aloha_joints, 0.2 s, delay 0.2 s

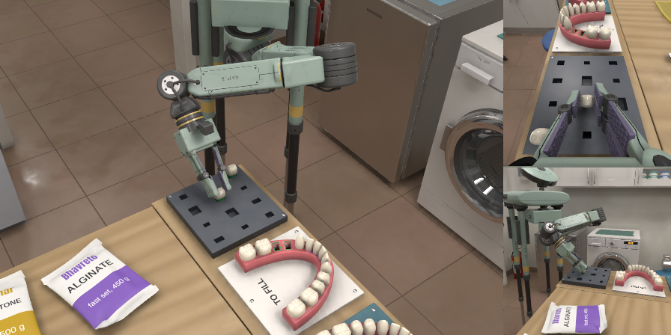R joints -46 114 80 133 104 107 -123, 665 -34 38, 56 45 -70, 62 -78 0, 24. Torso joints 603. Base. Camera 1604 106 933, -75 -5 -66, -8 100 1
[-0.805, 1.985, 1.399, 2.326, 1.812, 1.876, -2.144, 0.20, 0.603, 0.000, 0.000, 0.000]

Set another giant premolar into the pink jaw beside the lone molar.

[-0.809, 1.991, 1.382, 2.320, 1.800, 1.880, -2.134, 0.00, 0.603, 0.000, 0.000, 0.000]
